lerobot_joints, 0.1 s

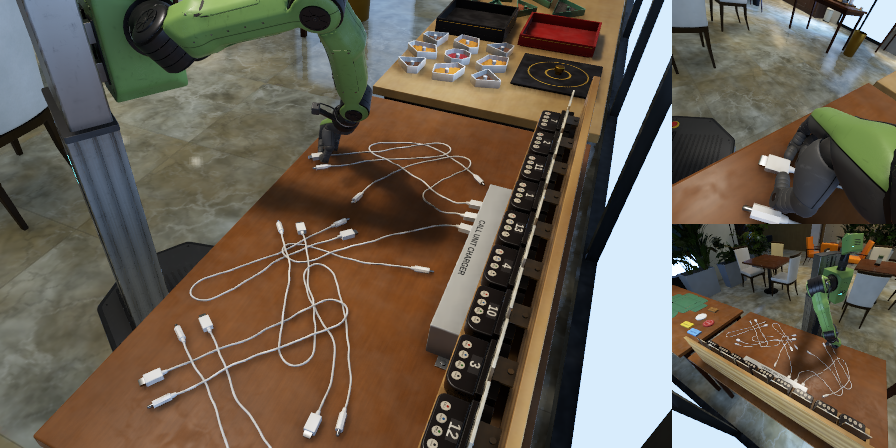R joints -53 133 112 26 85, 365 -262 799, -31 0 -95, 42 90 -13, 7, tips 17 31 107, 18 63 108, 6 43 74, -10 40 66. Torso joints 588. Base. Camera -201 -1215 1536, 41 64 -65, 84 -54 1
{"j1.pos": -53.1, "j2.pos": 132.6, "j3.pos": 111.7, "j4.pos": 25.8, "j5.pos": 85.1, "grip.pos": 7, "thumb_x.pos": 17.2, "thumb_y.pos": 30.9, "thumb_z.pos": 106.9, "index_x.pos": 17.7, "index_y.pos": 62.6, "index_z.pos": 108.1, "middle_x.pos": 6.1, "middle_y.pos": 43.3, "middle_z.pos": 74.4, "ring_x.pos": -9.8, "ring_y.pos": 40.2, "ring_z.pos": 65.6, "t1.pos": 587.9, "forward.pos": 0.0, "left.pos": 0.0, "turn_left.pos": 0.0}

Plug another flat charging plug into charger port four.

{"j1.pos": -53.2, "j2.pos": 132.6, "j3.pos": 111.7, "j4.pos": 25.9, "j5.pos": 85.1, "grip.pos": 5, "thumb_x.pos": 17.2, "thumb_y.pos": 30.9, "thumb_z.pos": 105.9, "index_x.pos": 17.7, "index_y.pos": 59.6, "index_z.pos": 107.1, "middle_x.pos": 6.1, "middle_y.pos": 43.3, "middle_z.pos": 74.6, "ring_x.pos": -9.8, "ring_y.pos": 40.2, "ring_z.pos": 65.7, "t1.pos": 587.9, "forward.pos": 0.0, "left.pos": 0.0, "turn_left.pos": 0.0}
